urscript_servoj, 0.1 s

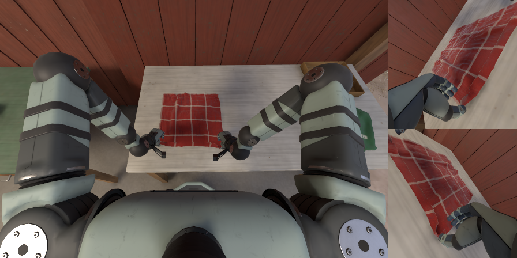R joints 99 20 26 128 19 59 -20, 371 -134 845, -1 0 -100, 98 18 -1, 31, tips 13 18 105, 18 61 106, 3 61 106, -11 62 102. L joints 105 14 8 126 -9 55 -33, 386 166 843, 1 0 -100, -98 22 0, 30, tips 12 -18 104, 18 -60 105, 3 -61 106, -10 -62 103. Torso joints 818. Base. Head 0 64. Camera 118 0 1530, 44 0 -90, 0 -100 0
servoj([1.7362, 0.3411, 0.4574, 2.2307, 0.3298, 1.0351, -0.3463]) # right
rq_move(158) # right
set_thumb([0.013, 0.018, 0.105]) # right
set_index([0.018, 0.061, 0.106]) # right
set_middle([0.003, 0.061, 0.106]) # right
set_ring([-0.011, 0.062, 0.102]) # right
servoj([1.8289, 0.2425, 0.1404, 2.2043, -0.1490, 0.9667, -0.5805]) # left
rq_move(159) # left
set_thumb([0.012, -0.018, 0.104]) # left
set_index([0.018, -0.060, 0.105]) # left
set_middle([0.003, -0.061, 0.106]) # left
set_ring([-0.010, -0.062, 0.103]) # left
set_torso([0.818])
set_base([0.000, 0.000, 0.0000])
set_head([0.0005, 1.1153])

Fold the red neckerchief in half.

servoj([1.7114, 0.3301, 0.4928, 2.2162, 0.4116, 1.0517, -0.2651]) # right
rq_move(159) # right
servoj([1.8225, 0.2359, 0.1586, 2.1932, -0.1069, 0.9679, -0.5373]) # left
set_ring([-0.010, -0.062, 0.102]) # left
set_base([0.000, 0.000, -0.0001])
set_head([0.0005, 1.1135])
